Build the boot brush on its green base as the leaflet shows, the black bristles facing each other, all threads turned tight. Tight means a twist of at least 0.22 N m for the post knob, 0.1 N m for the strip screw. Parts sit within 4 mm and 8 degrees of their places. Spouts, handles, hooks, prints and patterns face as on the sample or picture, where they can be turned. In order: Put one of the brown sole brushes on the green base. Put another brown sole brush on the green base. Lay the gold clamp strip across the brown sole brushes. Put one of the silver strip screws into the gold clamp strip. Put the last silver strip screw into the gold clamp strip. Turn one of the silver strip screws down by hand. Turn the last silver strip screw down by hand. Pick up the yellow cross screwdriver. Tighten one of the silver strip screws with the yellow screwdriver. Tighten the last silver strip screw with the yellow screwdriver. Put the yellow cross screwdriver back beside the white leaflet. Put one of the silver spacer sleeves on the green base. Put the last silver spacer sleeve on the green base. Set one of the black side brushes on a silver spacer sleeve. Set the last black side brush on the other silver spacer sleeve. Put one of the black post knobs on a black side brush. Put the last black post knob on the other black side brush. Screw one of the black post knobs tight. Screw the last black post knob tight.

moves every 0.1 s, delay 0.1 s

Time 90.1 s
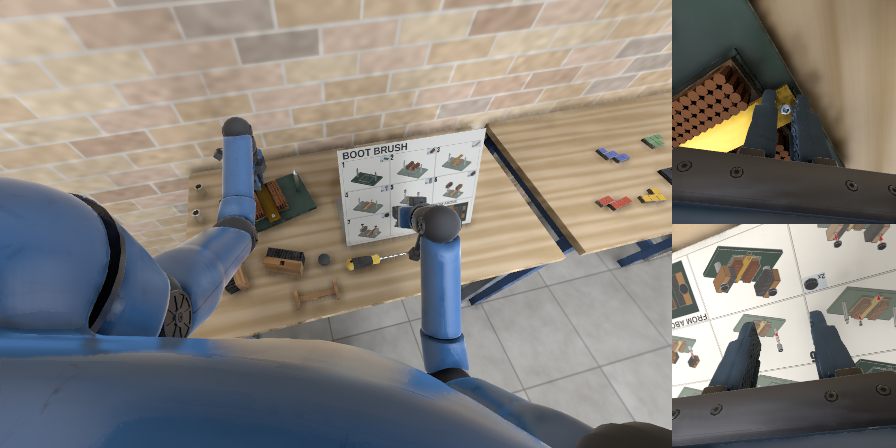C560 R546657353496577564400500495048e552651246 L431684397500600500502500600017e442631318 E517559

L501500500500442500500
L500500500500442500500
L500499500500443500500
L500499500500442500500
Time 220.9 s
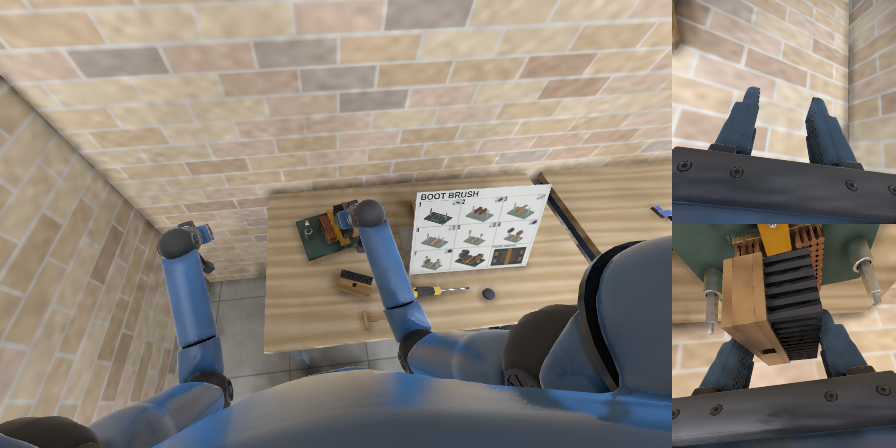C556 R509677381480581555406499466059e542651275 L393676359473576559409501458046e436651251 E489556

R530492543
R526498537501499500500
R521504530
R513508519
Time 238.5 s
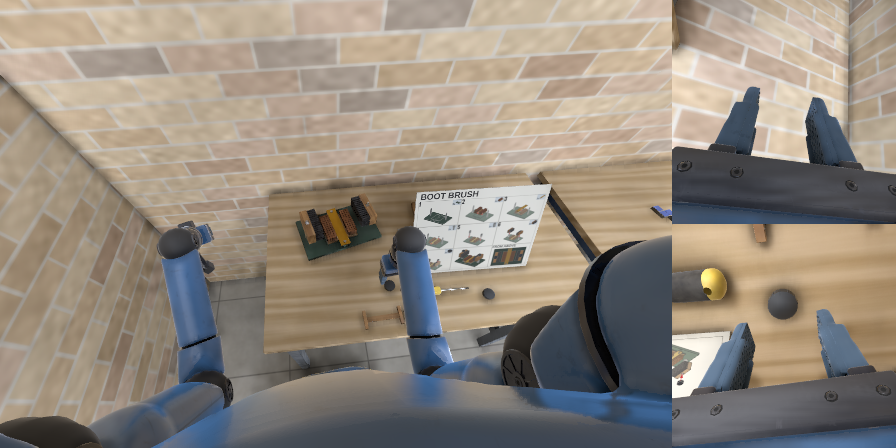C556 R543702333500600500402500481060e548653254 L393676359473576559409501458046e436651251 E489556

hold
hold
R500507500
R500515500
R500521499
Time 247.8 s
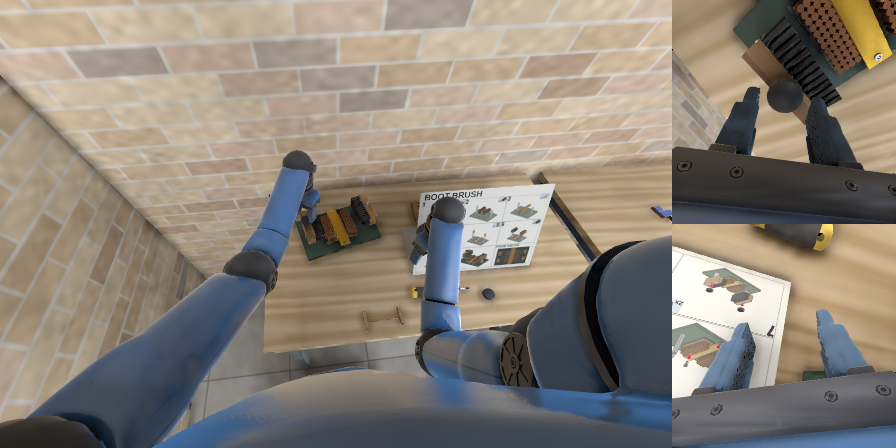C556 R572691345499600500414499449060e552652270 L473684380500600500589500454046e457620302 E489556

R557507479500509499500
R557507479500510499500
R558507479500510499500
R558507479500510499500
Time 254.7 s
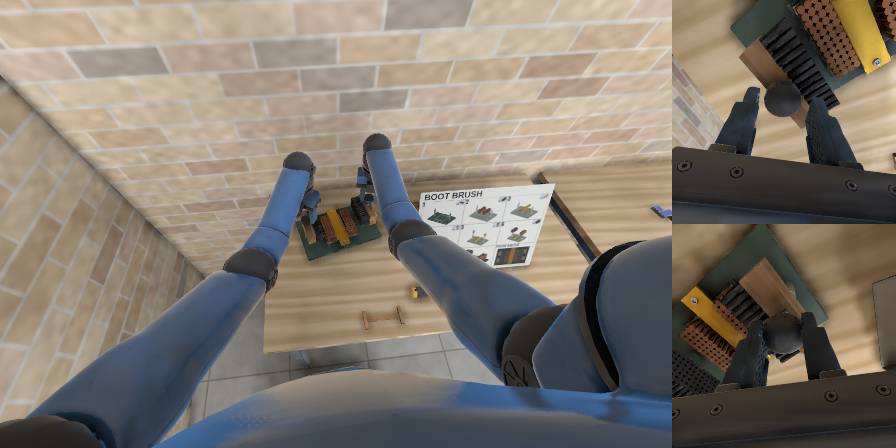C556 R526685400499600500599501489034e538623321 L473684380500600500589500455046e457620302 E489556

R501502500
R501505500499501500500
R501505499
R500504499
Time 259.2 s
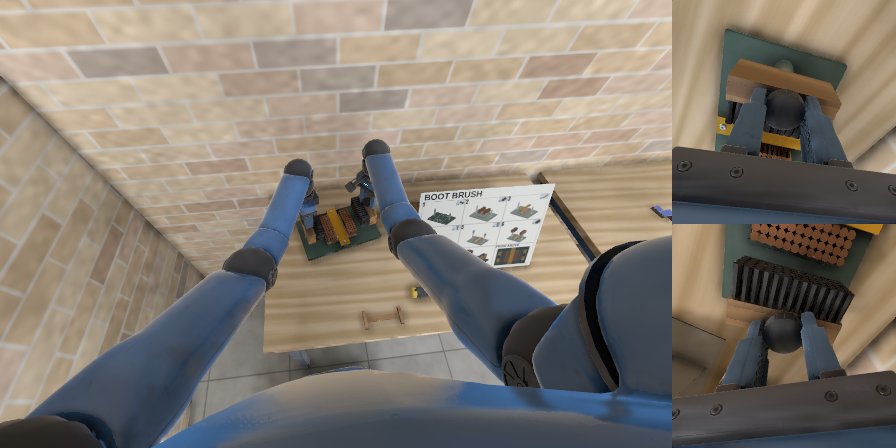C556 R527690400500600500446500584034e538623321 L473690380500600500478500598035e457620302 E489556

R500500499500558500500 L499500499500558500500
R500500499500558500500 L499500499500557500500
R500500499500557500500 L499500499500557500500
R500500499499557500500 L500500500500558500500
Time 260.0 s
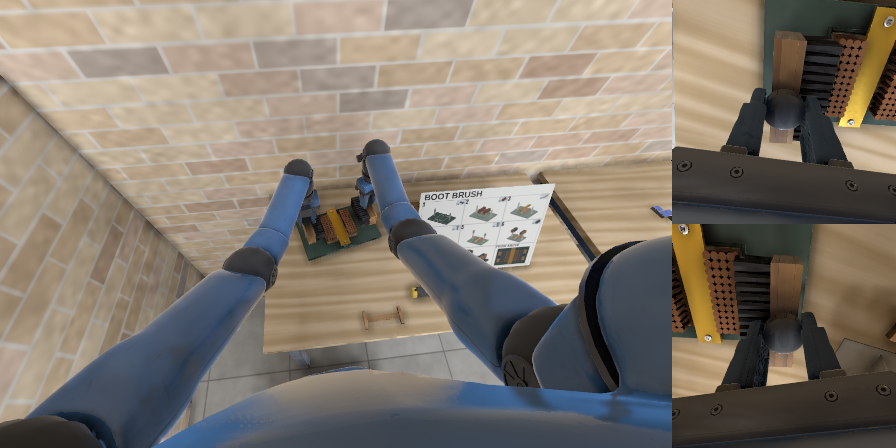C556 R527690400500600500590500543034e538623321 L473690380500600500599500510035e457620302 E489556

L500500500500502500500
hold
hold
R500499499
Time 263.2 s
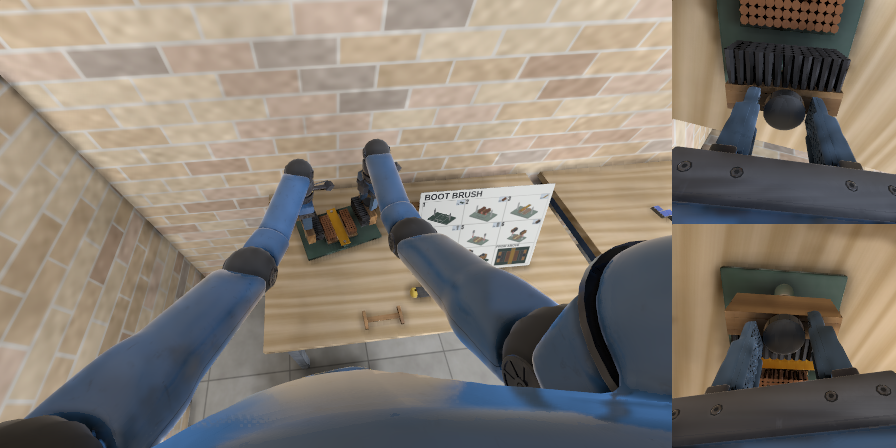C556 R527690400500600499574500432045e538622321 L473690380500600500546500411045e457620302 E489556

R500500500501446500460 L500500500500447500460
R500500500501467500460 L500500500500467500460
R500499500500489500460 L500499500500488500460
L500499499500498500461
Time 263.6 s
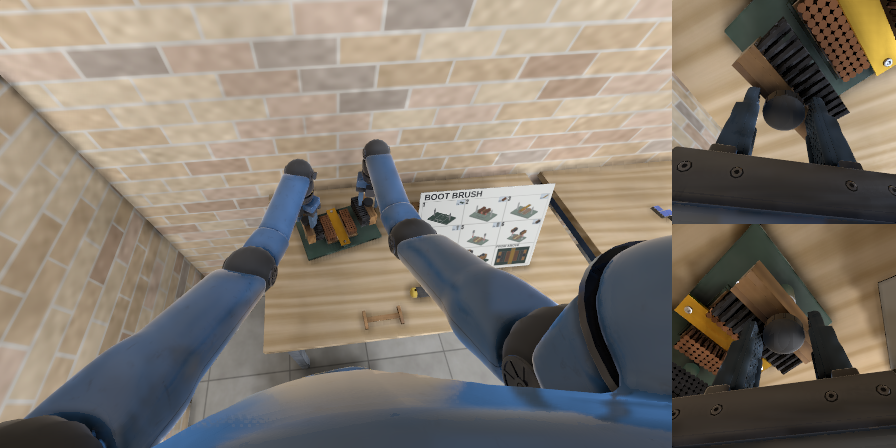C556 R527690400500600500599500488045e538622321 L473690380500600500589500455035e457619303 E489556

hold
R500500499500500500490
R500500499500504500490 L500499499500505500500
R500500499500525500490 L500499499500525500500
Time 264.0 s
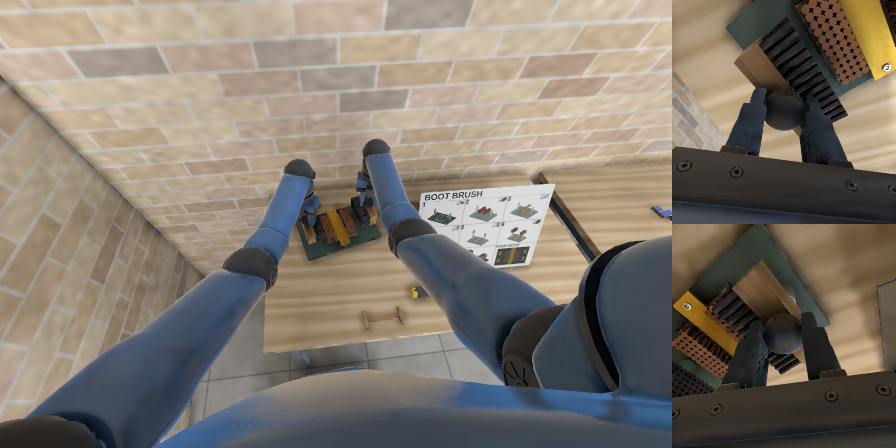C556 R527690400500600499599500488034e538622321 L473690380500600500589500455035e457620302 E489556

R500500499500547500500 L500500499500546500500
R500500499500555500500 L500500499500556500500
R500500499500557500500 L500500499500558500500
R500500499500558500500 L500500499500557500500
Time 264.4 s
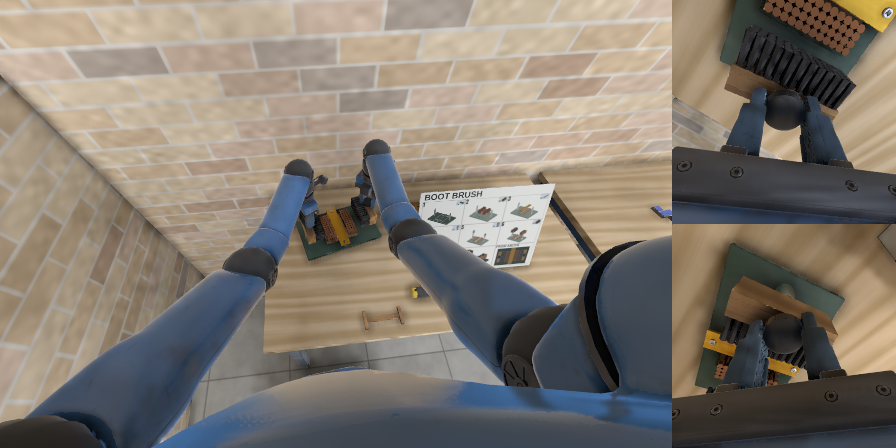C556 R527690400499600500569500427034e538623321 L473690380500600500539500408035e457620302 E489556

R500500499499558500500 L500500499500557500500
R500500499499558500500 L500500499500558500500
R500500499500557500500 L500500499500558500500
R500500499499558500500 L500500499500558500500
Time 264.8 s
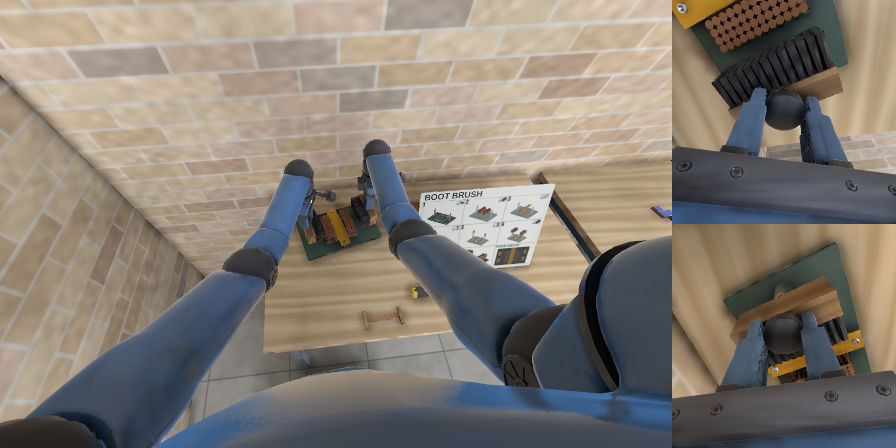C556 R527690400499600500487500401034e539623321 L473690380500600500454500411035e457620302 E489556

R500500500499558500500 L500500499500558500500
R500500500499558500500 L500500499500558500500
R500500500499557500500 L500500499500557500500
R500500500499558500500 L500500499499558500500
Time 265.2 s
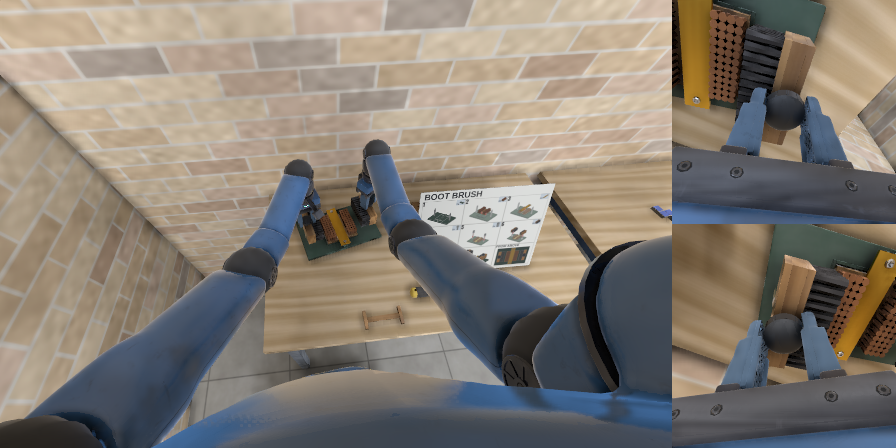C556 R527690400500600500421500438034e538623321 L473690380500600500405500469035e457620302 E489556

R500500500500558500500 L500500499499558500500
R500500500500558500500 L500500499500558500500
R500500500500557500500 L500500499500558500500
R500500499500557500500 L500500499500557500500
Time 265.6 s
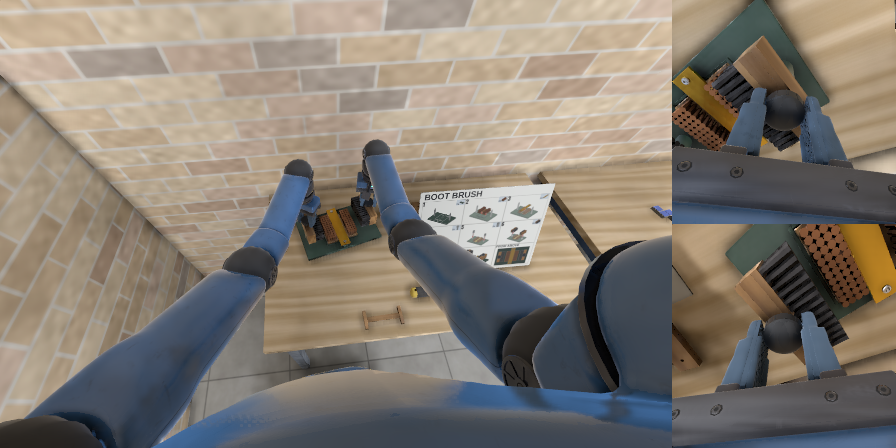C556 R527690400500600500405500533034e538623321 L473690380500600500422500563035e457620302 E489556

R501500499500558500500 L500500499500557500500
R501500499500558500500 L500500499500558500500
R501500500500558500500 L500500499500558500500
R500500500500558500500 L500500499500558500500
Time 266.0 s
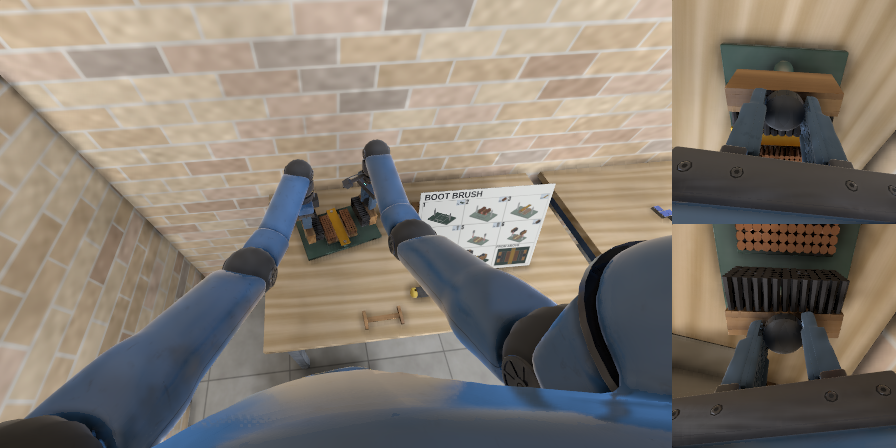C556 R527690400500600500455500589034e538623321 L473690380500600500488500599035e457620302 E489556

R500500500500557500500 L500500499500557500500
R500500499500557500500 L500500499500557500500
R501500499500558500500 L500500499500558500500
R501500499499558500500 L500500499500558500500
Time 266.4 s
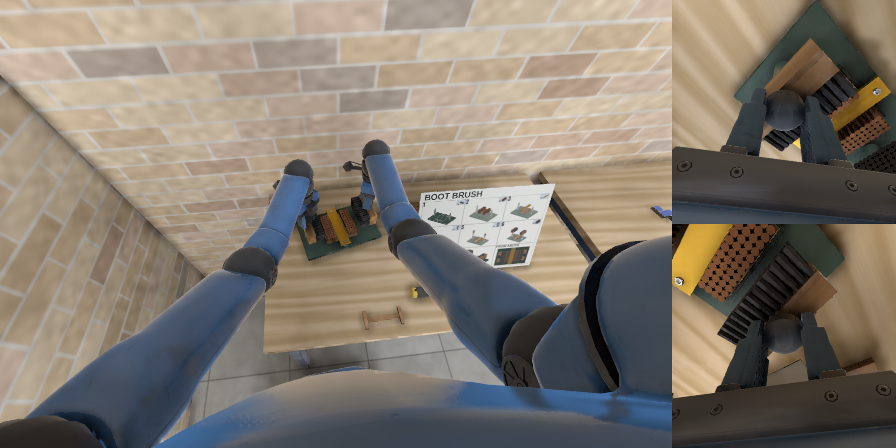C556 R527690400500600500551500586034e538623321 L473691380500600500577500564035e457620302 E489556

R500500499500554500511 L500500499500554500510
R500500499500533500500 L500500499500533500500
R500500499499511500500 L500500499500511500500
L500499500
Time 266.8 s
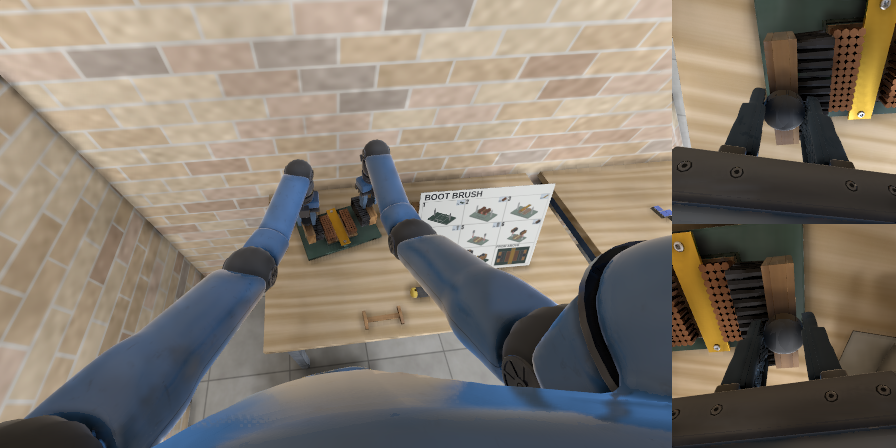C556 R527690400500600500591500541041e538623321 L473691380500600500600500507043e457620302 E489556

R500499500
hold
hold
R500500500500475500500 L500500500500475500500
R500500500500451501500 L500500500500451500500
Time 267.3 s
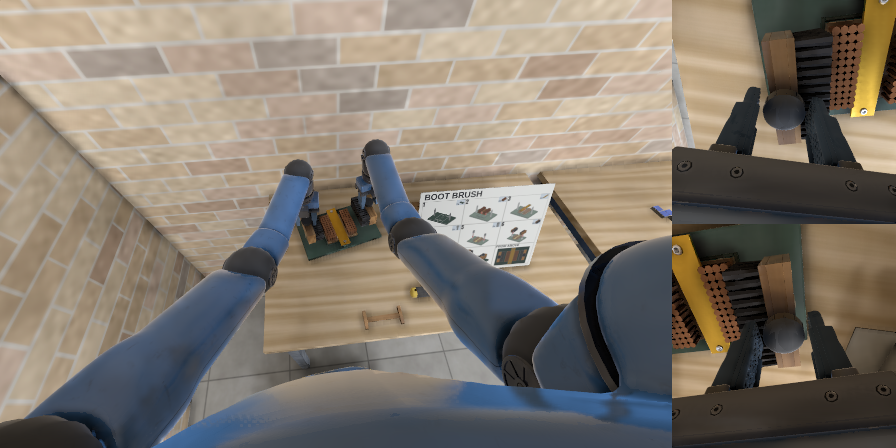C556 R527690400500600499589500545045e538622321 L473691380500600500599500511045e457620302 E489556

R500499500500443501500 L500499500500443500500
R500499500501442500500 L500499500500442500500
R500500500501443500500 L500500499500443500500
R500500499500443500500 L500500499500443500500
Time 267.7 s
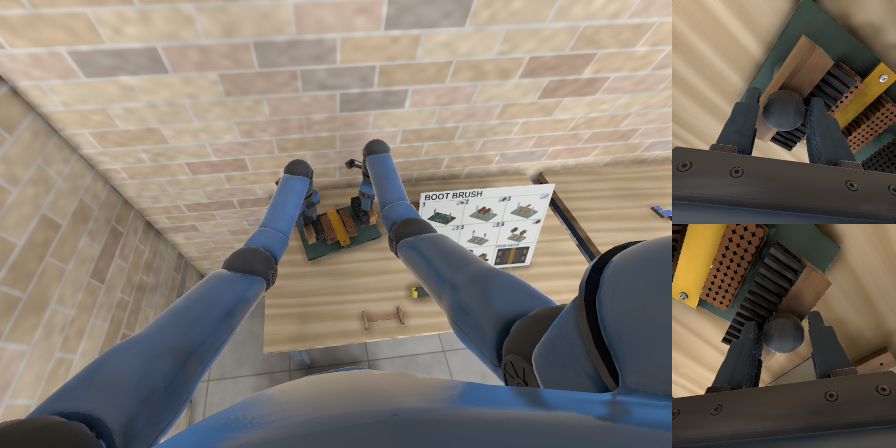C556 R527690400500600500524500597045e538623321 L473691380500600500555500583045e457620302 E489556

R500499500500442500500 L500499500500442500500
R500499500500442500500 L500499500500442500500
R500500500500442500500 L500500500500442500500
R500500499500442500500 L500500500500442500500
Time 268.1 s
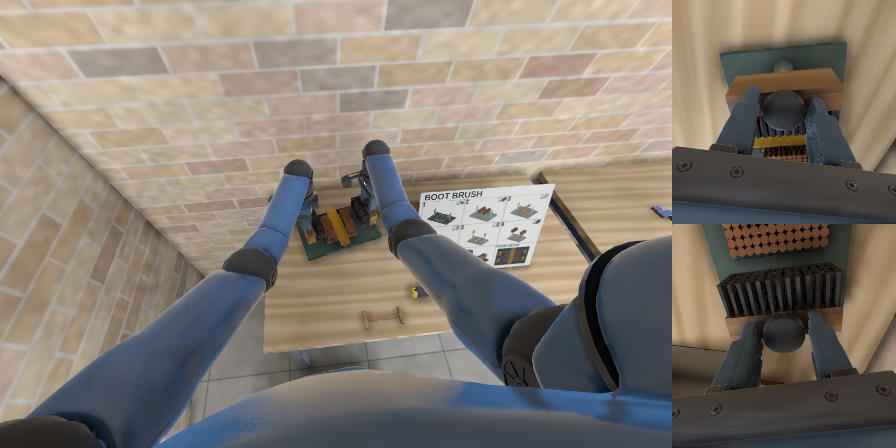C556 R527690400500600500449500586045e538623321 L473690380500600500481500598045e457620302 E489556

R500500499500443500500 L500499500500443500500
R500499500500443500500 L500499499500443500500
R500499500500442500500 L500500499500442500500
R500500500500442500500 L500500500500442500500
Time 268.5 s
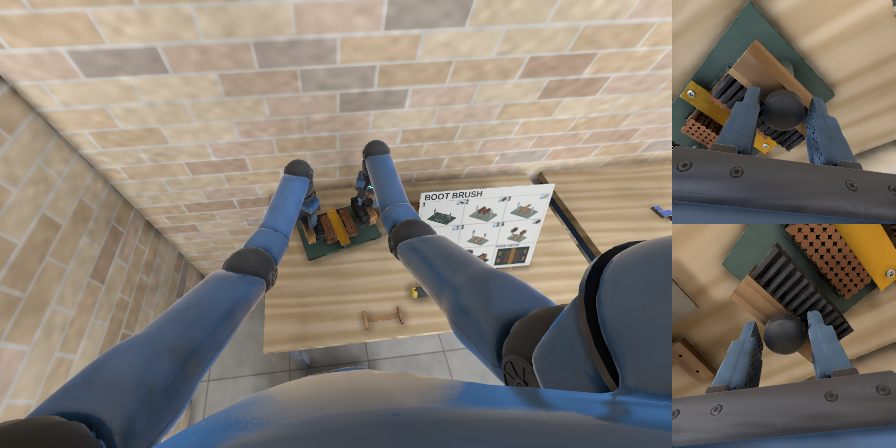C556 R527690400500600500400500504045e538623321 L473691380500600500407500538045e457620302 E489556

R500500500500443500500 L500499500500443500500
R500499500500443500500 L500500500500443500500
R500499499500442500500 L500500499500442500500
R500500499500442500500 L500499499500442500500
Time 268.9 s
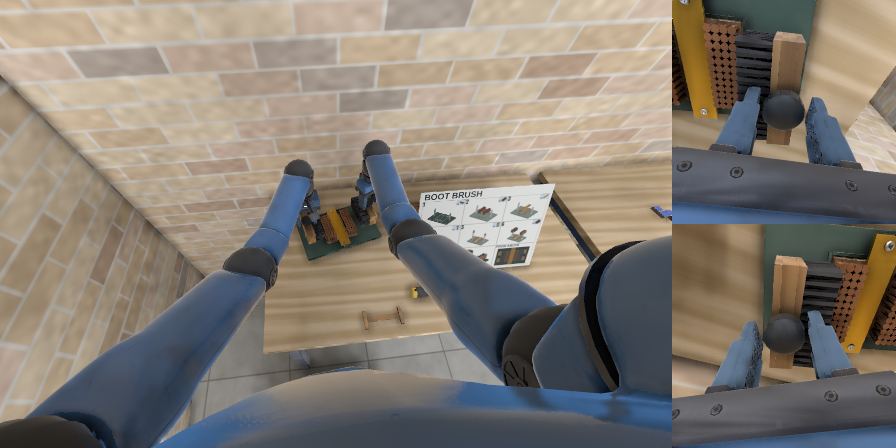C556 R527690400500600500434500425045e538623321 L473691380500600500412500452045e457620302 E489556

R500500499500443500500 L500500499500443500500
R500499500500443500500 L500500500500443500500
R500499500500442500500 L500500500500442500500
R500500500500442500500 L500499500500442500500
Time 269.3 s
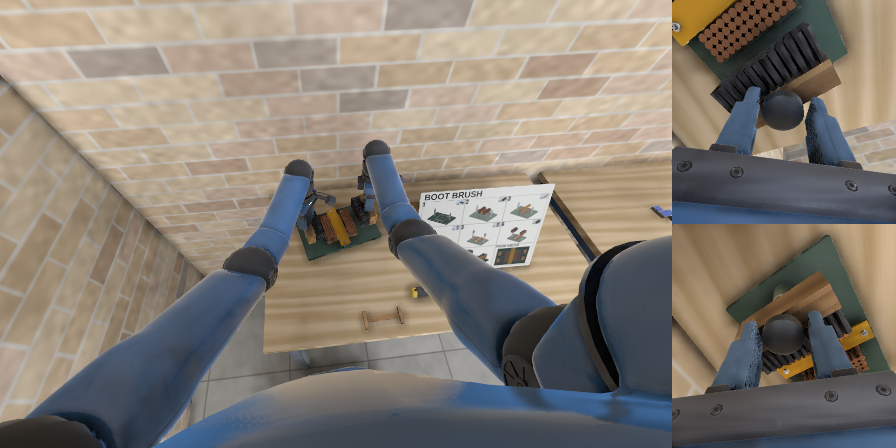C556 R527690400500600500516500401045e538623321 L473691380500600500482500402045e457619303 E489556

R500500500500443501500 L500499500501443500500
R500499500500443501500 L500499500501443500500
R500499499501442500500 L500500499500442500500
R500500499501446500460 L500500500500446500460
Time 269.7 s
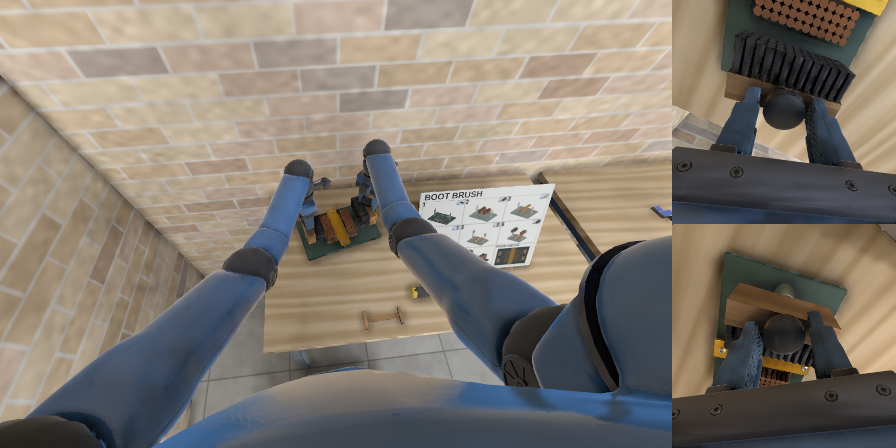C556 R527690400499600499587500450045e538623321 L473691380500600500565500424045e457620302 E489556

R500500500500467500460 L500500500500467500460
R500500500500489500460 L500500500500489500460
R500500500
R500500500500500500460 L500499499500500500461
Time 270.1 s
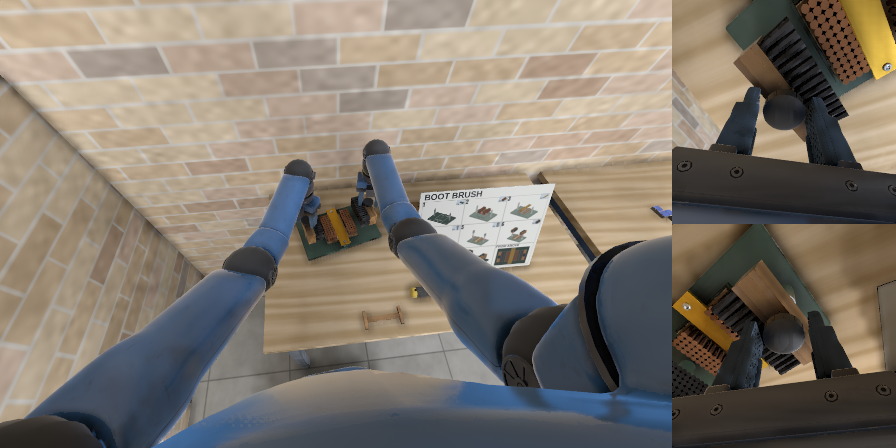C556 R527690400500600500599500489041e538622321 L473691380500600500589500455039e457619303 E489556

hold
R501499500500504500500 L500499499500504500500
R501499500500525500500 L500499499500525500500
R501499500500547500500 L500499499500547500500
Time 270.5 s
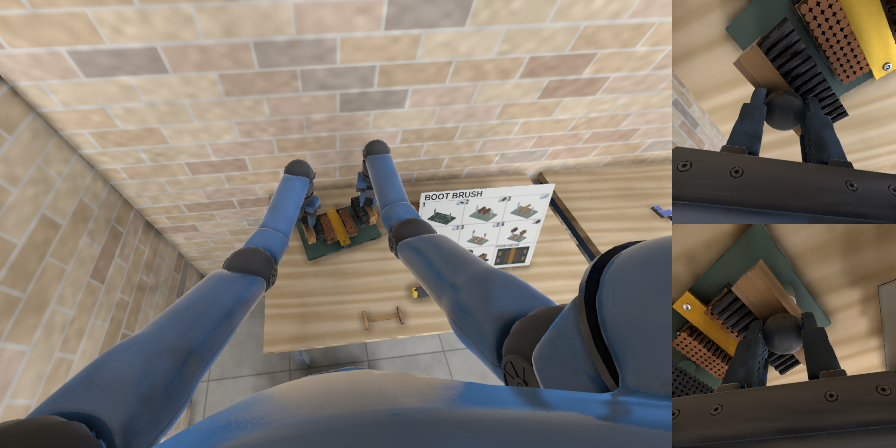C556 R527691399499600499598500482034e539623321 L473691380500600500586500449035e457620302 E489556

R501499500500556500500 L500499499500556500500
R501499500500558499500 L500499499500557500500
R501499500499559499500 L500499499500558500500
R501499500499559500500 L500499499500558500500
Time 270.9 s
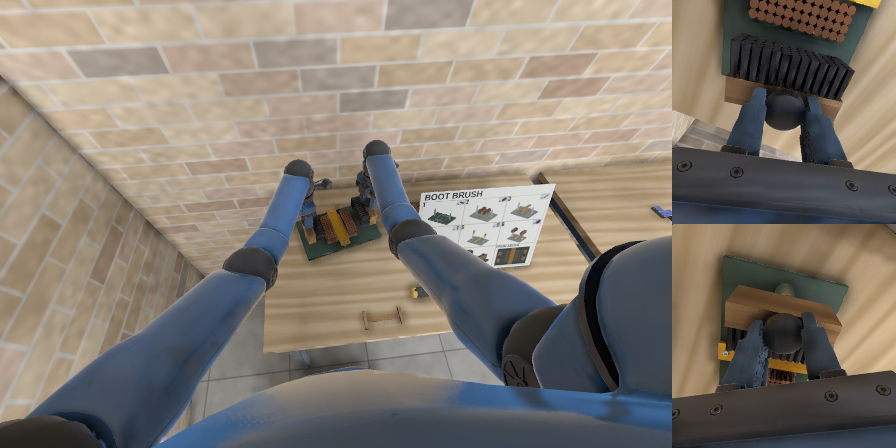C556 R527691400499600500552500415034e539623321 L473691380500600500519500402035e457620302 E489556

R501499500499559500500 L500499499500558500500
R501499500499558500500 L500499499500557500500
R501499499499558500500 L500499499500558500500
R501499499499559500500 L500499499500558500500
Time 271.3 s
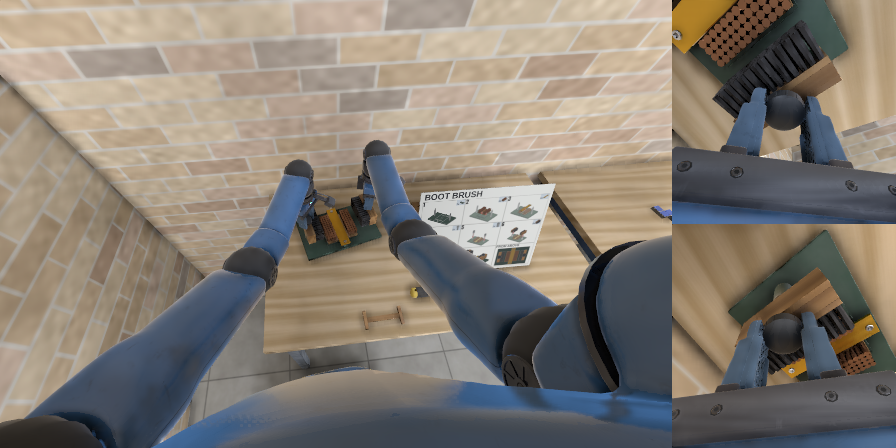C556 R527691400499600500477500403034e539623321 L473691380500600500445500417035e457620302 E489556

R501499499499559500500 L500499499500558500500
R501499499499558500500 L500499499500557500500
R501499499499558500500 L500499499500557500500
R501499499499558500500 L500499499500558500500
